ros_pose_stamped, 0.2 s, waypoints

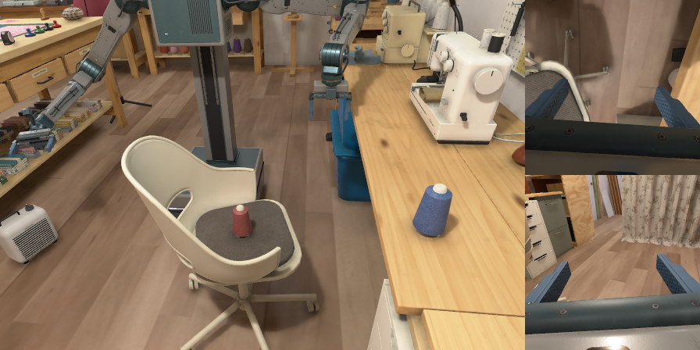R 574 -513 689, 91 41 -7, 41 -91 2, 110. L 412 557 770, 0 0 -100, 0 100 0, 110. Camera 1533 484 1275, -82 -13 -56, -12 99 -4
right_pose: {position: {x: 0.5739, y: -0.5128, z: 0.6890}, orientation: {x: -0.714, y: -0.160, z: -0.668, w: 0.134}}
right_gripper: {position: 0.1100}
left_pose: {position: {x: 0.4124, y: 0.5567, z: 0.7701}, orientation: {x: 0.000, y: -1.000, z: 0.000, w: 0.001}}
left_gripper: {position: 0.1100}

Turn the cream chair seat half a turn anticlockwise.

right_pose: {position: {x: 0.5744, y: -0.5121, z: 0.6600}, orientation: {x: -0.714, y: -0.160, z: -0.668, w: 0.134}}
left_pose: {position: {x: 0.4123, y: 0.5575, z: 0.7418}, orientation: {x: 0.000, y: -1.000, z: 0.000, w: 0.002}}
